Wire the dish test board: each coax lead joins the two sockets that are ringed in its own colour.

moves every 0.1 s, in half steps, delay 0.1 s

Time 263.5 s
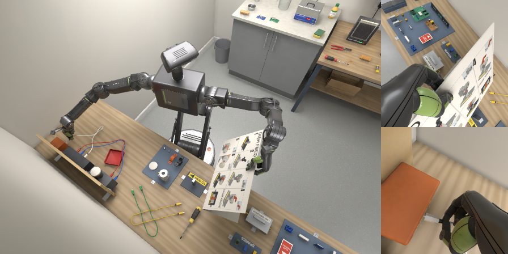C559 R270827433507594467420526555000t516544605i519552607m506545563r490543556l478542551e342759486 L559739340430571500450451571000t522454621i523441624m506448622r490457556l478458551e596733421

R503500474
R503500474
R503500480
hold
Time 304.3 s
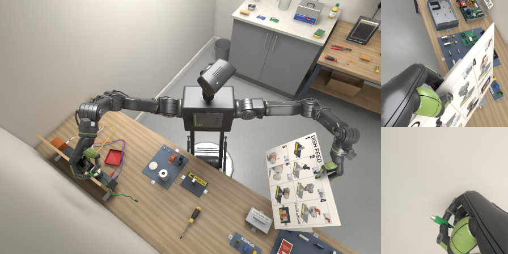C559 R409672311539564434414499448000t518537606i518557609m507545562r490544556l478542550e402694411 L635740330433571481432450554000t522454621i523441624m506448622r490457556l478458551e648733419

R594438534476526515500e525480491
R608470552476506517500t503525480i509467469e497504496
R611488562476494517500e488510500
R615494563476488515500t503527478i509467466e494506497
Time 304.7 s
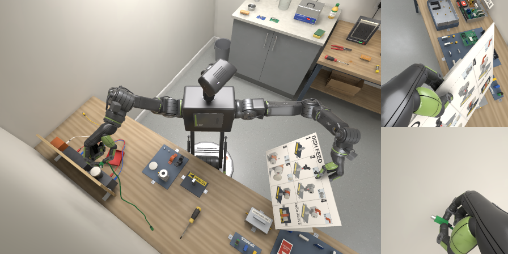C559 R428657315517554418406483469000t518537605i518557609m507545562r490544556l478542550e409687409 L636740330433571481432450554000t522454621i523441624m506448622r490457556l478458551e648733419

R617492561478486513500
R618492559480488514500
R608492554482488512500
R583492543485490508500t503525481i508467468
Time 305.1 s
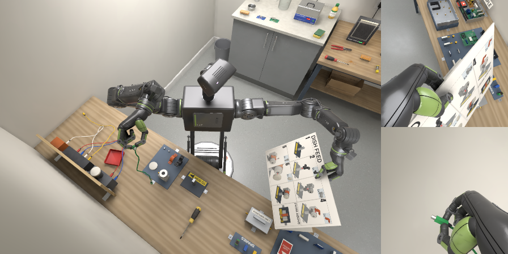C559 R453654328519541411412467466000t517537605i518558609m507545562r490544556l478542550e410686409 L635740330433571481432450554000t522454621i523441624m506448622r490457556l478458551e648733419

R549494528492494503500i509467468e517484506
R517498512
R498500504500498500500t502521485i507469472m500500499r500500499
R494500501t502517489i507471476m500501498r500501498l500501499
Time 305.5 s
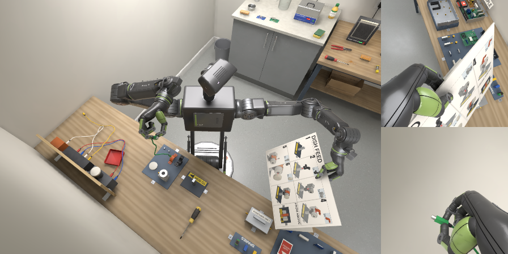C559 R467653334522535409415461465000t517537605i518558609m507545562r490544556l478542550e414683410 L636740330433571481432450554000t522454621i523441624m506448622r490457556l478458551e648733419

Rt501513492i506474480
Rt500510495i505478484
Rt500512493m500500501r499500500l500499500
hold
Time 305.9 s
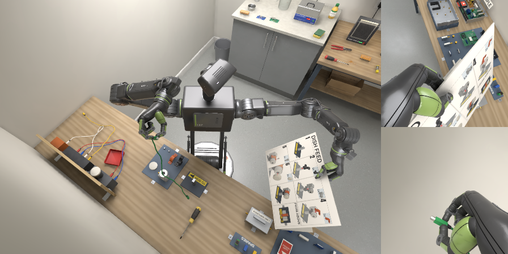C559 R466653334522535409415461464001t517534607i519555609m507546560r490544554l478543549e414683410 L635740330433571481432450554000t522454621i523441624m506448622r490457556l478458551e648733419

B499498495
Rt500515491i505481485m500499501r500500501l501500501 B497494484
B493489470
B490485456
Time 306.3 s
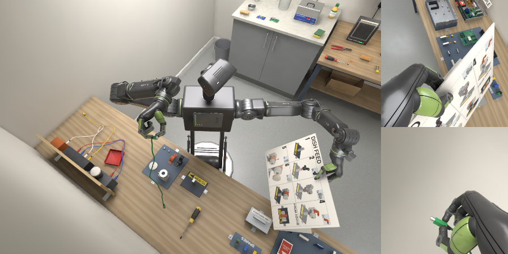C559 R464653335520535409414461466002t517533607i519554609m507546561r489544555l477542550e412683412 L633740328432571482433450555000t522454621i523441624m506448622r490457556l478458551e647733417

B487481444
B486477436
B484475430
B483475427
